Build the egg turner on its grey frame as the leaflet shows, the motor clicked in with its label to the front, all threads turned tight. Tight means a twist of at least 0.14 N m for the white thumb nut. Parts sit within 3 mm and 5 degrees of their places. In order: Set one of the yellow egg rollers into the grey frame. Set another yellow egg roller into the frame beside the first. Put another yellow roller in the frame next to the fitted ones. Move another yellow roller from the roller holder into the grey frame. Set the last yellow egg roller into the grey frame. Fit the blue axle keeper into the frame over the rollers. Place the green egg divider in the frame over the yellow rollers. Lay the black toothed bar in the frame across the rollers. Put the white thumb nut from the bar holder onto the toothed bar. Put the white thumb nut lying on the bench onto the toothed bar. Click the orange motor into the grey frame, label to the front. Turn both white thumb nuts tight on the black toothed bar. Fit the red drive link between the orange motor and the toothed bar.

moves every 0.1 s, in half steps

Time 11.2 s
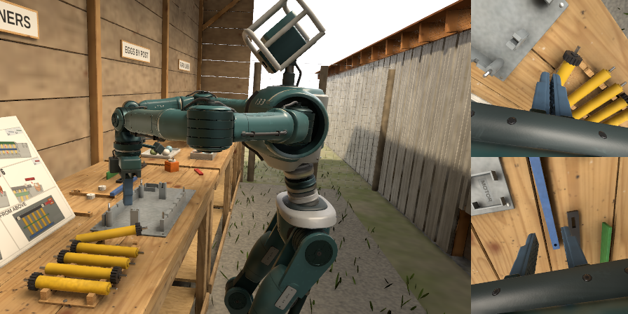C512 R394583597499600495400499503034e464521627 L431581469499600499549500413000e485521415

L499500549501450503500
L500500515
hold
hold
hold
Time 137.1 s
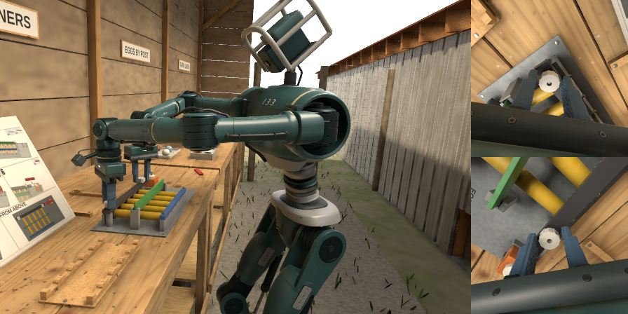C512 R417589552499600500440499420034e449521618 L412591486500600500432500574034e478528450

R500500500500378500500 L498500499500378500500
R500500500500380500500 L500498500500380500500e499490502
R500500500500378500500 L500500500500378500500
R500500500500378500500 L500500500500378500500
R500502500501378498500 L500502500502378501500
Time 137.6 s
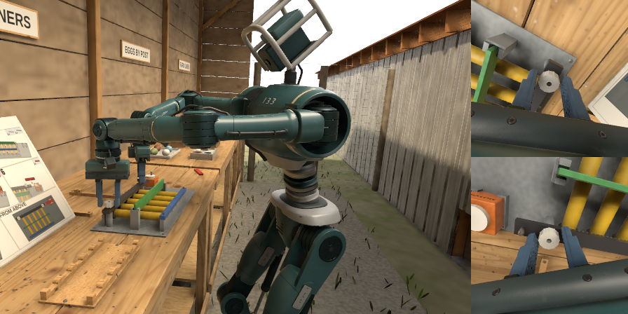C512 R417589551499600499545499411034e449521619 L412591486500600500404500472034e477526451

R500500500500406500500 L500500500500406500500
R500500500500452500500 L500498500500452500500
R500500500
hold
hold
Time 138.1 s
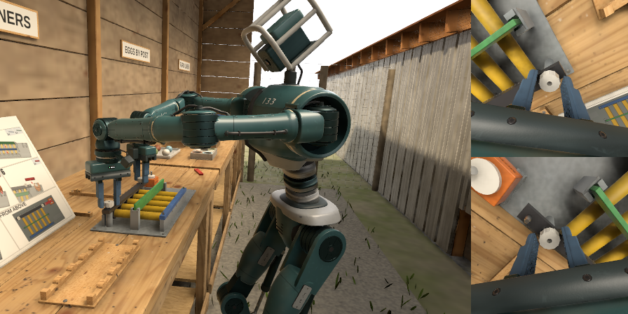C512 R417589552500600499578500438034e449521618 L412591486500600500425500434034e477526450

hold
R500500500500500500487 L500500500500500500487
hold
hold
hold
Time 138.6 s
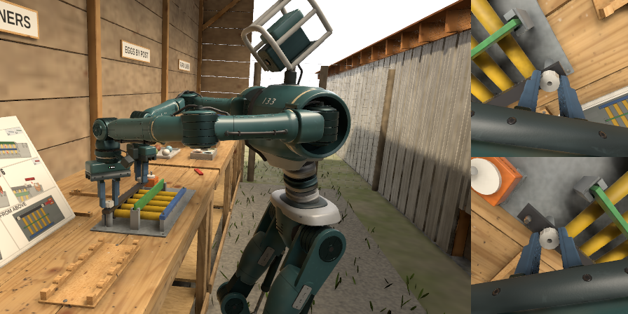C512 R417589552500600499578500438025e449521618 L412591486500600500425500434025e478526450

R500500500500508500500 L500500500500508500500
R500500500500548500500 L500500500500548500500
R500500500500594500500e500494500 L500500500500594500500e501500498
R500500500500618500500 L500500500500616500500
R500500500500622500500 L500500500500622500500
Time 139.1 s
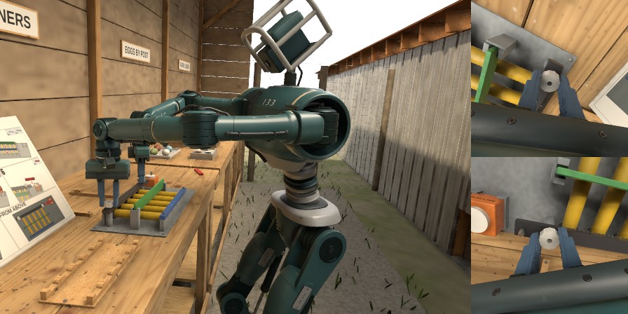C512 R417589552500600499522499402025e449521618 L412591486500600500400500496025e477526450

R500500500500620500500 L498500499500622500500
R500500500500620500500 L498500499500620500500
R500500500500620500500e499494497 L498500499499620502500
R500500500500622500500 L498500499499622502500
R501500498500620500500 L498500499500620500500
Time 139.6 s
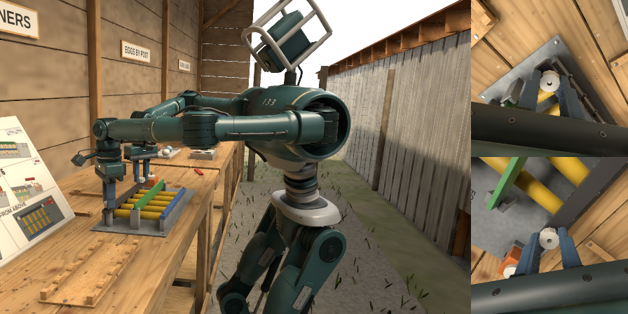C512 R417589552499600499423499436025e449520618 L412591486500600500451500587025e478527450

R501500498500620500500 L498500499500620500500
R501500498500622500500 L498500499499622502500
R501500498500622500500e499494497 L498500499499620502500
R500500500500622500500 L498500499500620500500
R501500498498620499500 L498500499500622500500
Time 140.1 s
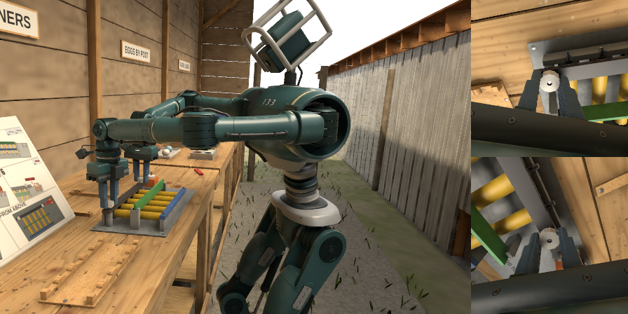C512 R417589552499600500409500541025e449520618 L412591486501600500556500583025e478527450

R500500500498620499500 L498500499499622502500
R500500500500622500500e499496497 L498500499499622502500
R500500500500622500500 L498500499500622500500
R500500500500622500500 L498500499500622500500
R500500500500622500500 L500500500500620500500
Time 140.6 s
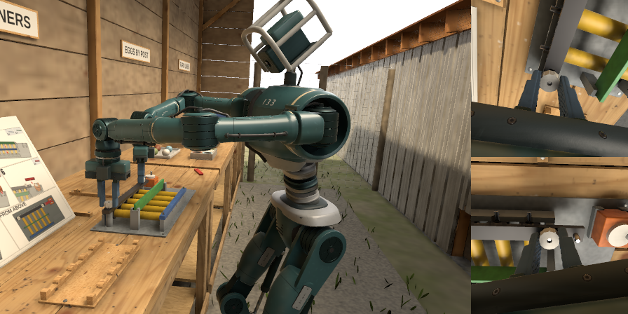C512 R417589552499600500495500600025e449520618 L412591486500600500599500487025e478527450

R500500500500622500500e499496497 L500500500499622502500
R500500500498620499500 L500500500499622502500
R500500500500620500500 L500500500498620499500
R500500500500620500500 L500500500498620499500
R500500500500622500500e500496500 L500500500500622500500
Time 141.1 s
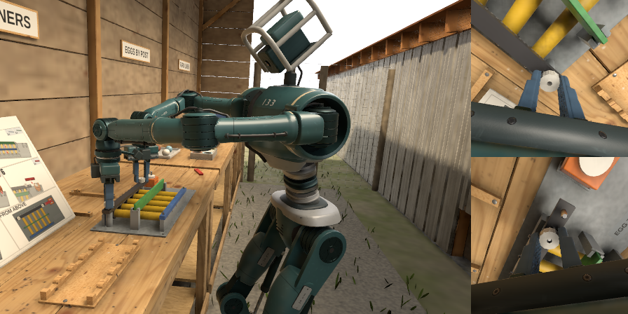C512 R417589552499600500587501549025e449520618 L412591486500600500532500405025e478528450

R500500500500622500500 L500500500500622500500
R500500500500614500500 L500500500500612500500
R500500500500572500500 L500500500500572500500
R500500500500528500500
hold
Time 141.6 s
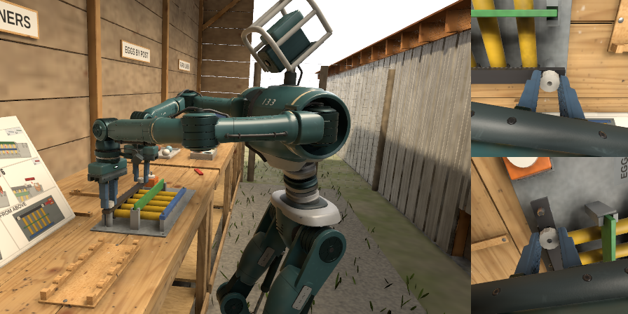C512 R417589552500600500599500486025e449520618 L412591486500600500468500405025e478528450

L500500500500500500500
R500500500500500500510 L500500500500500500510
R500500500500500500509 L500500500500500500509
hold
hold
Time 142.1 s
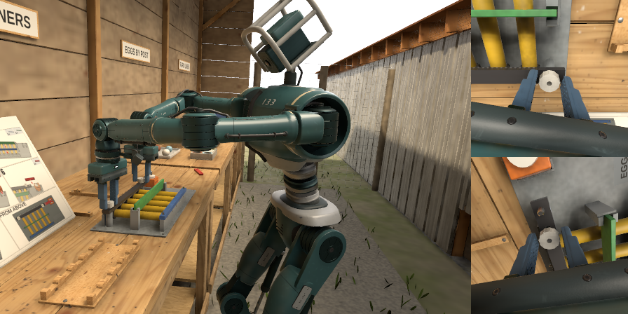C512 R417589552500600500599500486034e449520618 L412591486500600500468500405034e478528450

R500500500500492500500 L500500500500492500500
R500500500500452500500 L500500500500452500500
R500500500500408500500e499496497 L500500500500408500500
R500500500500386500500 L500500500500386500500
R500498500500382500500 L500500500500382500500
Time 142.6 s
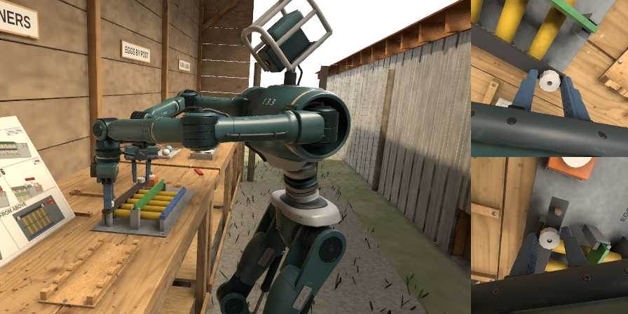C512 R417589552500600500587501549034e449520618 L412591486500600500533500406034e478527450

R500500500500380500500 L500502500500380500500
R500500500500380500500 L500502500500380500500
R500500500500382500500e499496497 L500500500500382500500
R500500500500380500500 L500500500502382501500
R500500500500380500500 L500500500502382501500
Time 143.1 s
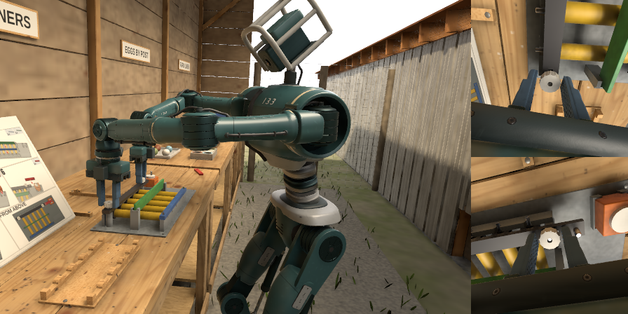C512 R417589552500600500496500600034e449520618 L412591486500600500599500486034e478527450

R500500500500380500500 L500500500500380500500
R500500500500382500500 L500500500500380500500
R500500500500380500500 L500500500500380500500
R500500500500380500500 L501500498502380501500
R500500500500380500500e500494500 L500500500502380501500e502500494
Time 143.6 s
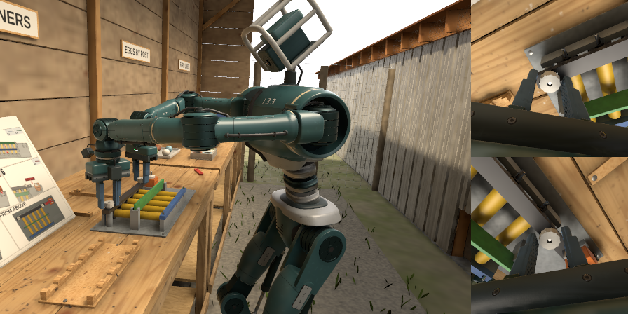C512 R417589552500600500409500542034e449521618 L412591486500600500558500581034e478527450

R500500500500380500500 L500500500500380500500
R500500500500380500500 L499498502500380500500
R500500500500382500500 L500498500500382500500
R500500500500382500500 L500500500500382500500
R500500500500380500500e499496497 L500500500500380500500
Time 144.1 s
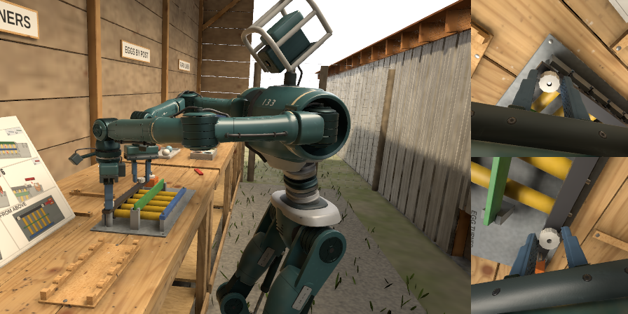C512 R417589551499600499421499439034e449521618 L412591486500600500454500589034e478527450

R500500500500380500500 L500500500500380500500
R500500500500382500500 L500500500500382500500
R500500500500382500500 L500502500500382500500
R500500500500382500500 L500500500500382500500
R500500500500390500500e499496497 L500500500500390500500
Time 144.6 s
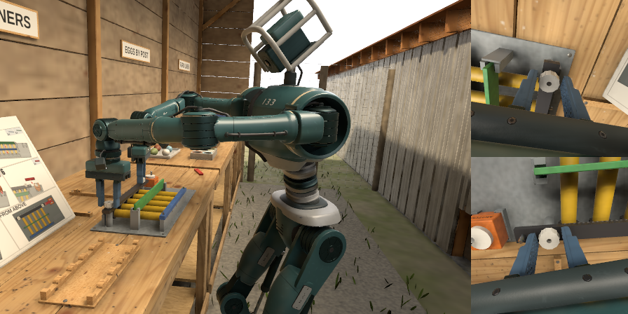C512 R417589552500600499517499401034e449521619 L412591486500600499400500501034e478527450

R500500500500428500500 L500500500500428500500
hold
hold
L500500500502500501500
R500500500500500500500
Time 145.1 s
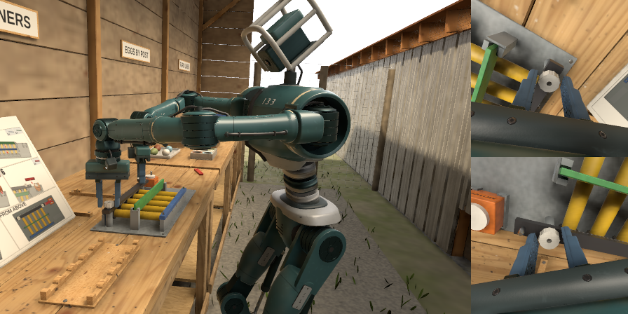C512 R417589552500600499537499407034e449521618 L412591486500600500402500480034e478527450

L501500498500500500500
R500500500500500500485 L500500500500500500485
hold
hold
hold
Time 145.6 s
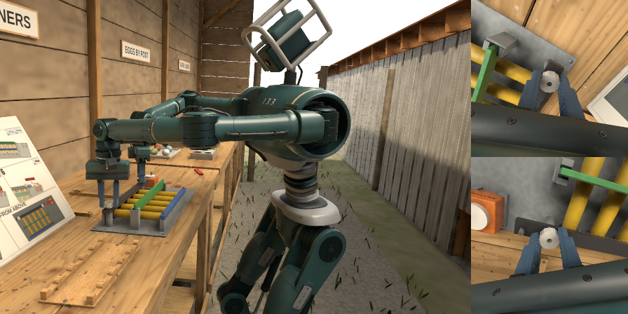C512 R417589552500600499537499407025e449521618 L412591486500600500402500480025e478527450

R500500500500508500500 L500500500500508500500
R500500500500546500500 L500500500500544500500
R500500500500588500500 L500500500500586500500
R500500500500608500500 L500500500498606499500
R500500500500612500500e499496497 L500500500498610499500
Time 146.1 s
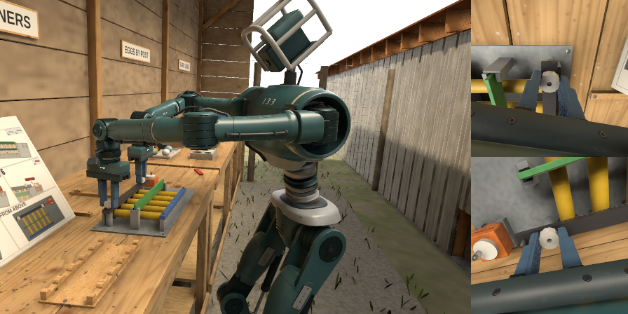C512 R417589552499600499475499403025e449521619 L412591486500600500408500540025e478527450

R500500500500614500500 L500500500500608500500
R501500498500614500500 L500500500500610500500
R501500498500614500500 L500500500500610500500
R501500498500612500500e499498497 L500500500500610500500
R501500498500614500500 L500500500500610500500
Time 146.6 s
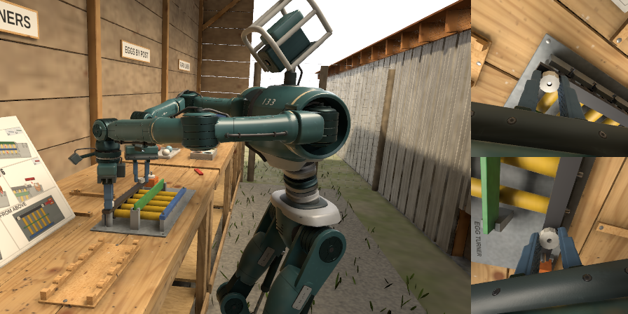C512 R417589552499600500404499472025e449521618 L412591486500600500485500599025e478527450

R501500498498612499500 L500500500499610502500
R500500500498614499500e499496497 L500500500499610502500
R501500498500614500500 L500500500500610500500
R500500500500612500500 L498500499498608499500
R500500500498612499500 L498500499497610501500
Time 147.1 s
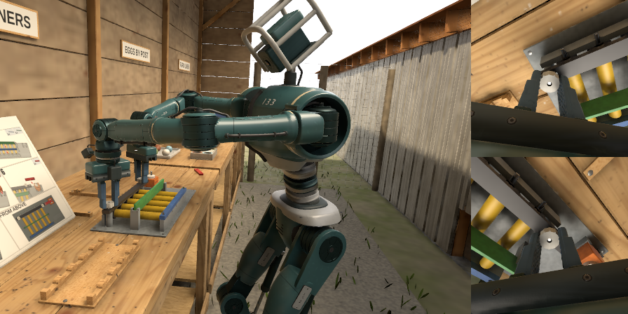C512 R417589552499600499427500568025e449520618 L412591486500600500575500566025e478528450

R500500500500614500500 L498500499499610502500
R501500498500614500500e499496497 L498500499500608500500
R500500500498614499500 L498500499500610500500
R500500500500612500500 L498500499499610502500
R500500500500614500500 L498500499499610502500
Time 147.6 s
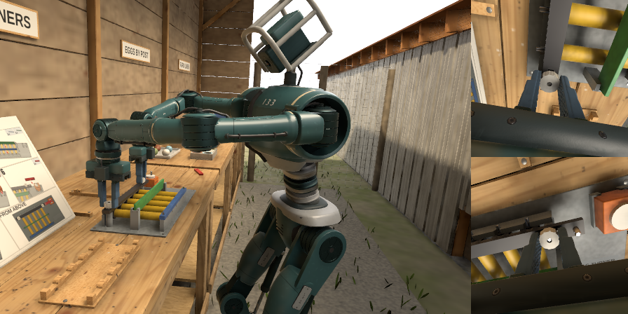C512 R417589552500600500521500598025e449520618 L412591486500600500596500472025e478528450

R500500500500614500500e499496497 L498500499500610500500
R500500500500614500500 L498500499500610500500
R500500500500612500500 L498500499500610500500
R500500500500616500500 L498500499500612500500
R500500500500610500500 L502500501500604500500
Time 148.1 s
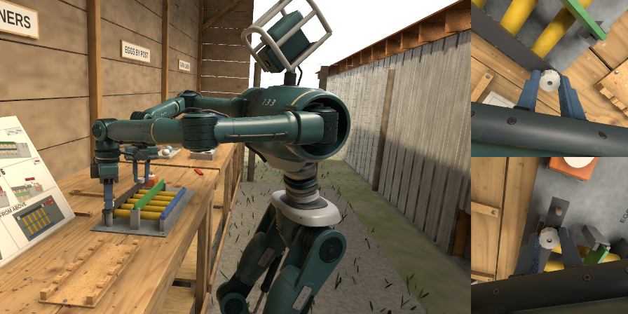C512 R417589551500600500595500532026e449520618 L412591486500600500530500404026e478528450

R500500500500570500500 L502500501500568500500
R500500500500528500500
L500500500500506500500
hold
hold
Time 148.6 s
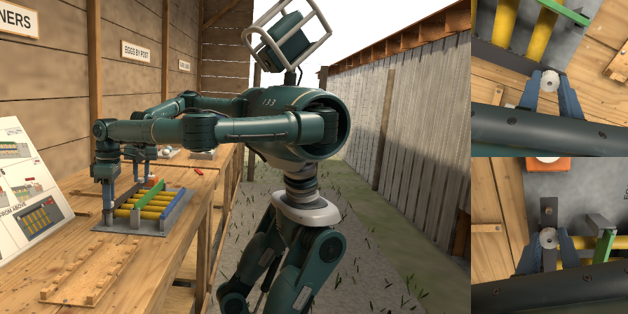C512 R417589551500600500599500512024e449521618 L412591486500600500510500400024e478528450

R500500500500500500512 L500500500500500500512
hold
hold
hold
R500496500e499490497 L500496500
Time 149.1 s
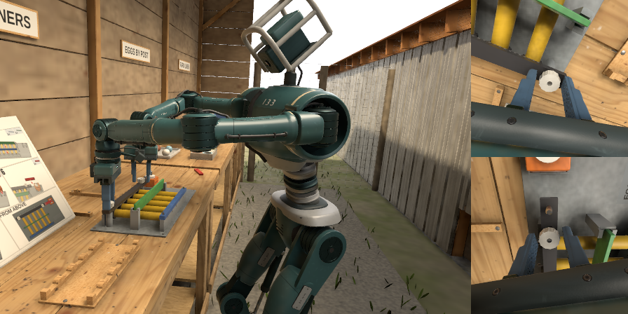C512 R417589552500600500599500512036e449521618 L412591486500600500510500400036e478528450

R502474505 L500476500
R506454518 L503448499
R522456555500496500500 L503416499
R539470592500494500500 L505396493
R547486615500492500500 L528412469
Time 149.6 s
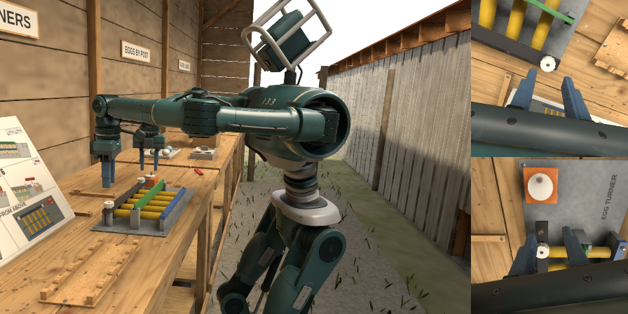C512 R423581566499600499599501515036e456517629 L413572485500600500509500400036e478519448

R549496621500492500500 L551444441
R550500619501492498500 L552474433
R550500619501492498500 L542492446
R549502621501492498500 L523500471
R548502618500492500500
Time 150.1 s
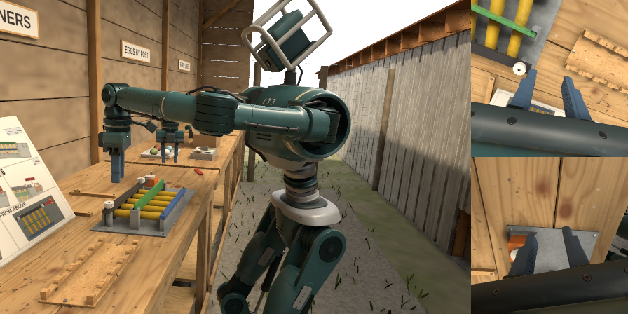C512 R436580598499600499597501522036e484522652 L423567472500600500510500400036e486516431

R548500618500492500500e622528541
R547500620501492498500e619532531
R549500621501492498500e614532518
R548502618502492501500 L500500500
R548502618502492501500
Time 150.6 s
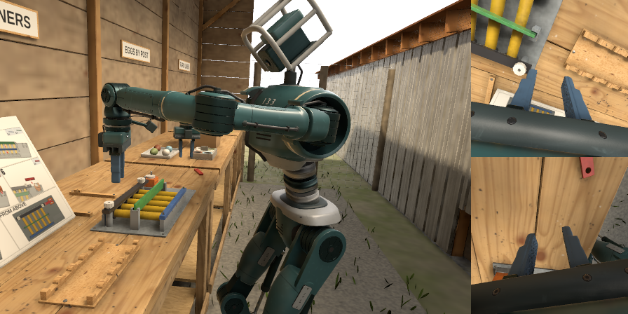C512 R449581630499600499596501529036e516529659 L423567472500600500510500400036e486515432

R547502620503492499500
R546504617501492498500e577516491
R543514609500492500500
R530540578502494501500
R517566542
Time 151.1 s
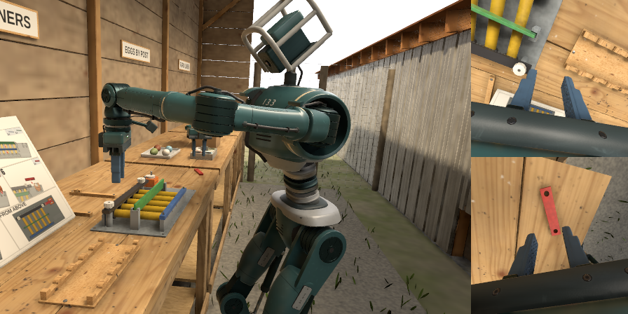C512 R459587656499600499594501535036e534532657 L423567472500600500510500400036e486516432

R506566516e505506498
R501550503e498508499
R498526499e496504500
hold
hold
hold
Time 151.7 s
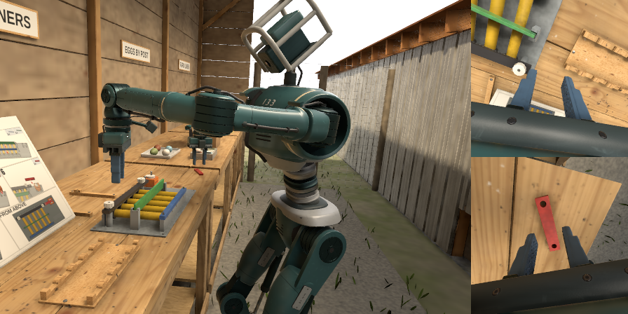C512 R459596657499600500594501535036e535533657 L423568472500600500510500400036e486516432

R501512498
R501526498
R500536500498498499500
R498538499
R498534499500500500500e494510500
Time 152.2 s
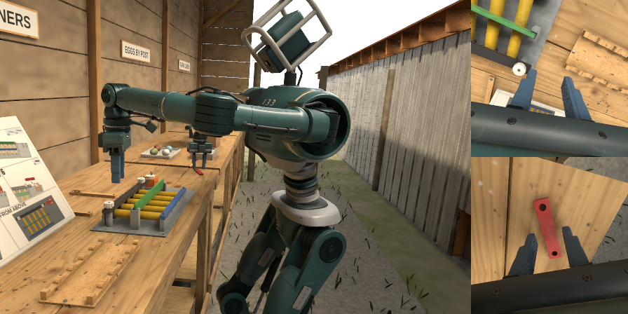C512 R459602657500600499593501536036e533533657 L423567472500600500510500400036e486516432

R500524500e498508499
R500512500
hold
R500500500
hold
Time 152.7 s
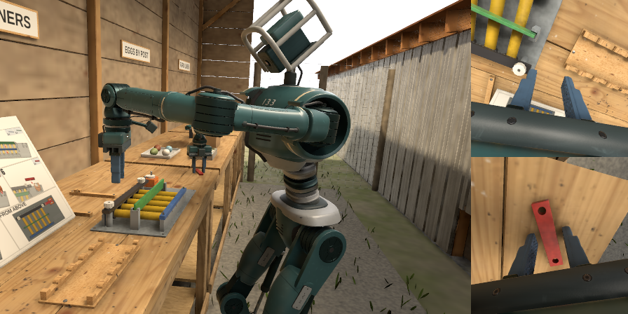C512 R459606657500600500593501536036e533534657 L423568472500600500510500400036e486516432

R500500500500500500464
hold
hold
hold
hold
hold
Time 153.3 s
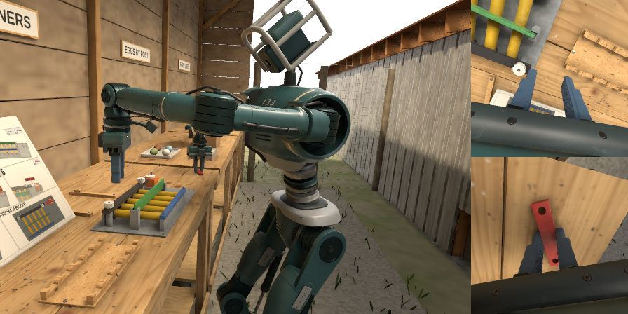C512 R459606657500600500593501536019e533534657 L423568472500600500510500400036e486516432

R500494500
R500472500
R500446500
R499412497e507496499
R496392490500502500500e504496500
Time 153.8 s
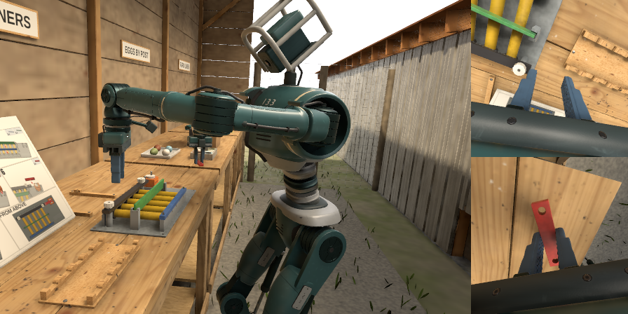C512 R459591656499600500593501536019e534533657 L423567472500600500510500400036e486516432

R478412454500508500500e476494505
R461446416499512497500e448492511
R447476393499516497500e425490512
R445492388500518500500e418488509
R447498384499518502500
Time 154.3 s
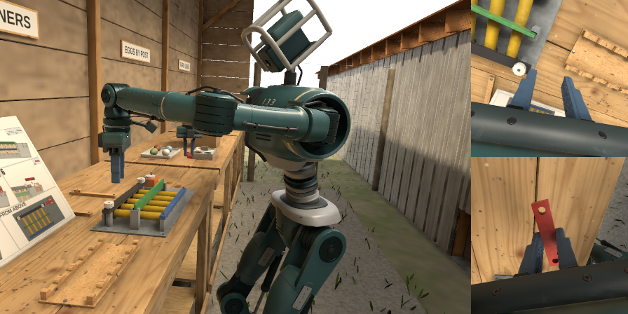C512 R448581632500600500597500523019e520531659 L423567472500600500510500400036e486516432

R447500384499518502500
R445502383498518499500
R445500383498518499500
R445500383500518500500
R446500386500518500500
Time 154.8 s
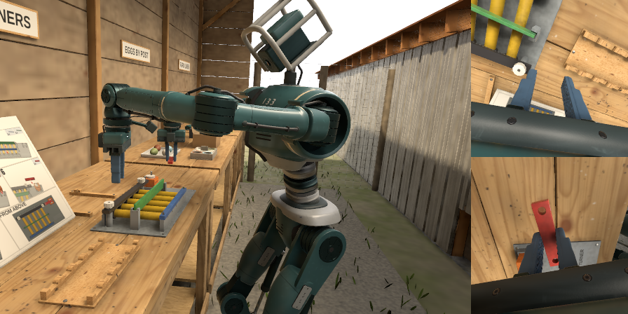C512 R433581601500600500600500507019e490523654 L423568472500600500510500400036e486516432

R446500386497518501500
R446498386497518501500
R447500389499518502500
R450504397499516502500e412482421
R467512430499510502500
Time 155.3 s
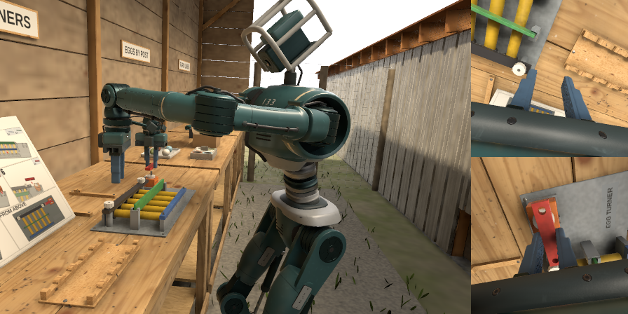C512 R420582572500600499600500492019e463518637 L423568472500600500510500400036e486516432

R484516465
R495514491500502500500
hold
hold
hold
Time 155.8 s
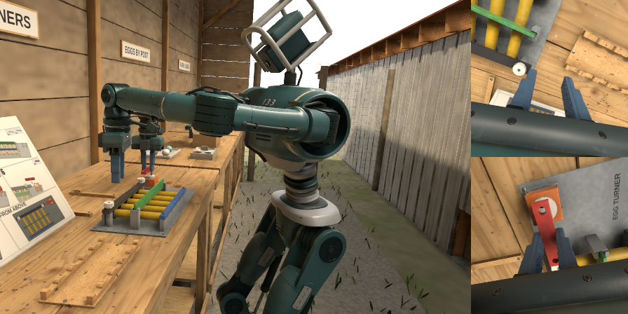C512 R419584570500600499600500490019e459518633 L423567472500600500510500400036e486516432

R501506503497498501500
R501514503
R501518503
R500516500
R500514500
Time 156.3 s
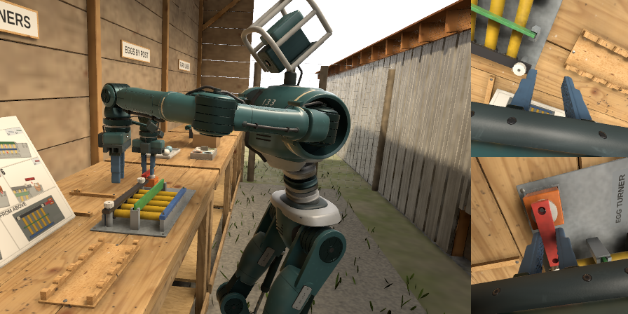C512 R419587570499600498600501491019e460519633 L423568472500600500510500400036e486516432

R500514500
R500514500
R500512500
R500508500
hold
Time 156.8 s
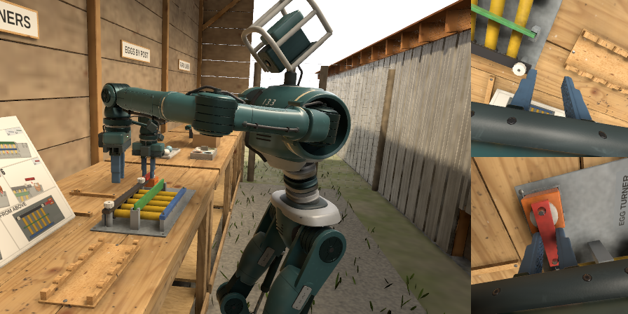C512 R419590570499600499600501491019e459520633 L423567472500600500510500400036e486516432

hold
R500502500498500499517
hold
hold
hold
R500496500
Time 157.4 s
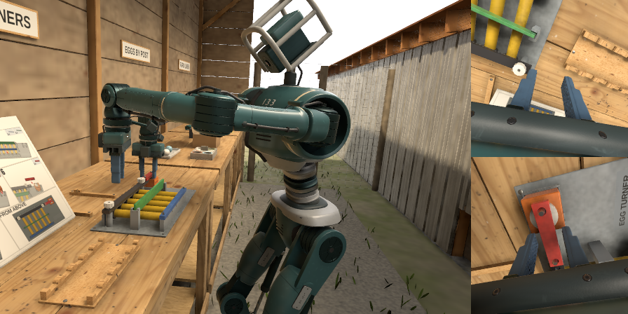C512 R419590570500600498600500491036e459520633 L423568472500600500510500400036e486516432

R500474500
R500446500
R500414500
R507394505
R532408527
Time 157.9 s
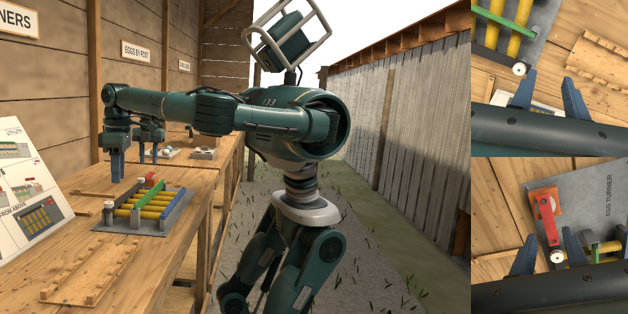C512 R419574571499600498600500491036e461516634 L423568472500600500510500400036e486516432

R560440549
R565472556
R553492544
R529500523
R510502507
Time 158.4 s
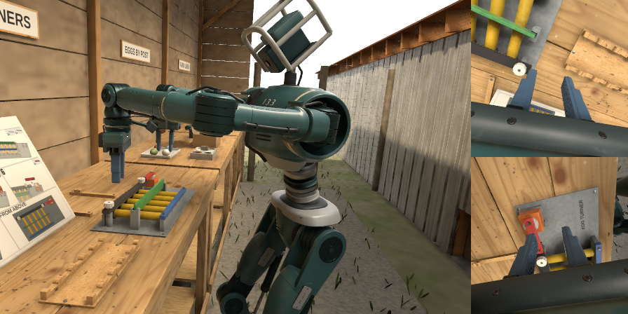C512 R432565581499600498600501491036e474517645 L423567472500600500510500400036e486516432

hold
hold
hold
hold
hold
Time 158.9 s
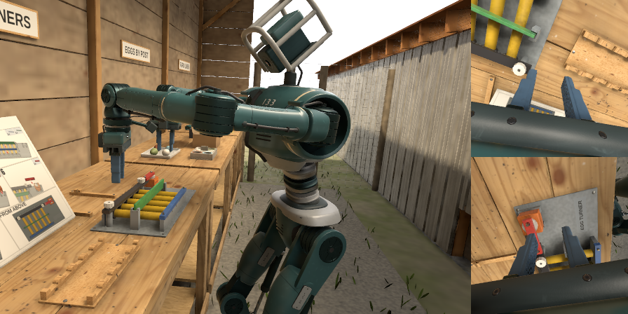C512 R433566581499600498600500491036e474517645 L423568472500600500510500400036e486516432

hold
hold
hold
hold
hold
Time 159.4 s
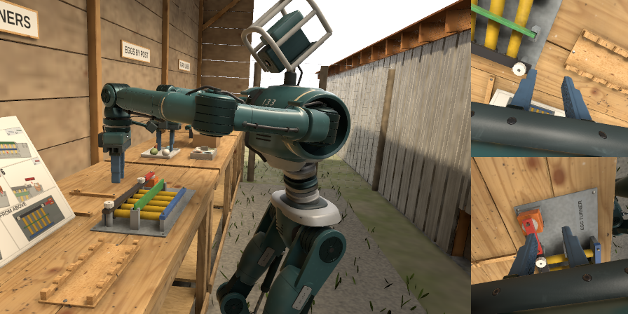C512 R433566581500600498600500491036e474517645 L423568472500600500510500400036e486516432

done
